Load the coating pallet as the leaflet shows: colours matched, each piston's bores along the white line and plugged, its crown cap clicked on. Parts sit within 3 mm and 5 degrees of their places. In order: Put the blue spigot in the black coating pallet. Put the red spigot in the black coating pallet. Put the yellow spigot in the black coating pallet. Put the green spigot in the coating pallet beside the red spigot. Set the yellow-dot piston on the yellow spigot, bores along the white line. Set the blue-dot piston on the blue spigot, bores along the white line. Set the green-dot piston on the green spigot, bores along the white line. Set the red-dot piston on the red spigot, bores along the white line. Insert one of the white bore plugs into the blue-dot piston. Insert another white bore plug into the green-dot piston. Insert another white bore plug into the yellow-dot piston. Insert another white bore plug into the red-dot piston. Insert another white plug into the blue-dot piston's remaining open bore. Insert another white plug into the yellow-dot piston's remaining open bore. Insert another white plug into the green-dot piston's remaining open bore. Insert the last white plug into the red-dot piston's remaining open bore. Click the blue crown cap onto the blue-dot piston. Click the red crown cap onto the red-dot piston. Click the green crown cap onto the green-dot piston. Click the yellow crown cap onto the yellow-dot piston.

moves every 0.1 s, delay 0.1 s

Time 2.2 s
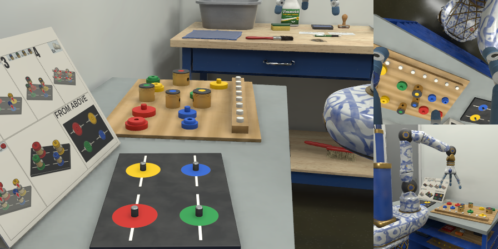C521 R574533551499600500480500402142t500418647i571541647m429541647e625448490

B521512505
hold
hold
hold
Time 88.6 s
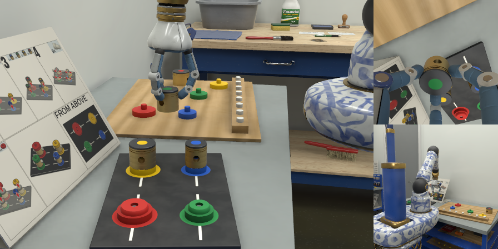C521 R488570475493600496554500416041t500471646i525515646m476514646e558469507

R512502441499486500500
R512503442499486500500
R512504441499486500500
R512505440499487501500
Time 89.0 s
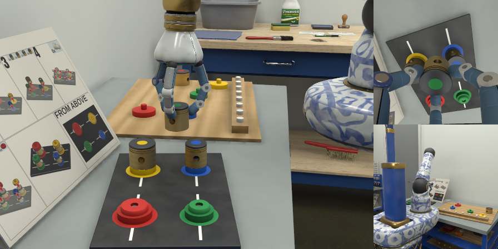C521 R493571450495600494570499429041t500471646i525515646m476514646e556472498

R512506441499487501500
R513508441499487501500
R512510442499487501500
R511512446499488501500
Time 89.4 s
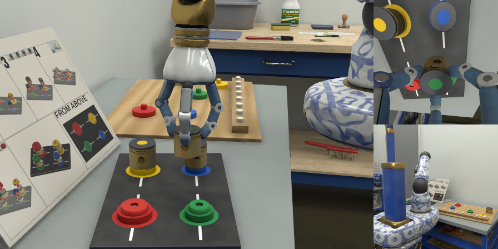C521 R498574425495600492583500444041t500471646i525515646m476514646e553479486

R510515452499489501500
R508517466499492501500
R505516479499495501500
R502510491t500514495m513493495
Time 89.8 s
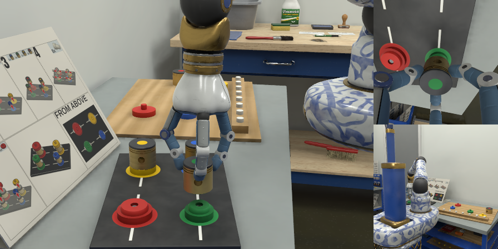C521 R502581407496600491590500456041t500471646i525515646m476514646e551489474

R500503498499499500500
hold
R500499501
hold
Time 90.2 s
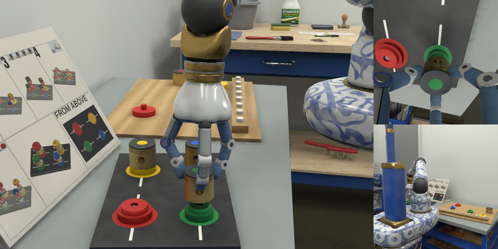C521 R502583406496599491590500457041t500472646i525515646m476514646e551491472

R501501500500500501500
R500503500501499501500
R501504500501499501500
R501505500
